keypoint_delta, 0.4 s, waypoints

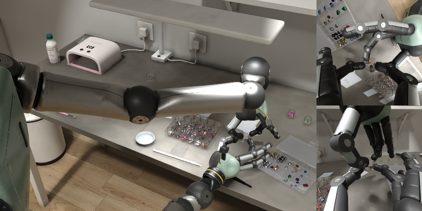R 229 775 832, 65 -17 74, 76 0 -66, 17, tips 0 -19 145, 23 77 145, 0 15 145, -23 78 145. L 235 763 833, 0 100 0, -97 0 -25, 19, tips 0 21 129, 23 -89 140, 0 -16 130, -23 -87 142. Camera 860, -3 60 80, 100 4 0

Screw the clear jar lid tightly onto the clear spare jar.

R500499499511500489487500510t500518492i500500500m500480493r500500500 L499501501514500510486500489t500490494i500499499m500512495r500497498
